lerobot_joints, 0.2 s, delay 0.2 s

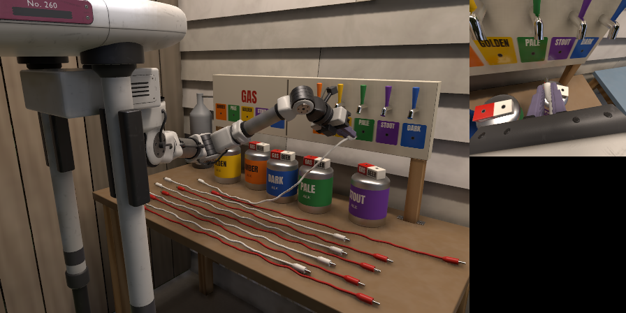R joints -27 72 65 109 145 80 -69, 853 -238 297, 79 -30 -54, -13 -93 33, 14. Torso joints 643. Base. Camera -216 -724 539, 71 65 -27, 67 -74 -1
{"j1.pos": -26.8, "j2.pos": 71.9, "j3.pos": 64.5, "j4.pos": 109.2, "j5.pos": 144.7, "j6.pos": 80.4, "j7.pos": -69.4, "grip.pos": 12, "t1.pos": 643.4, "forward.pos": 0.0, "left.pos": 0.0, "turn_left.pos": 0.0}

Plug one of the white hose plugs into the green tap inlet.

{"j1.pos": -22.3, "j2.pos": 74.1, "j3.pos": 63.4, "j4.pos": 99.1, "j5.pos": 149.4, "j6.pos": 80.2, "j7.pos": -73.8, "grip.pos": 0, "t1.pos": 643.4, "forward.pos": 0.0, "left.pos": -0.1, "turn_left.pos": 0.0}
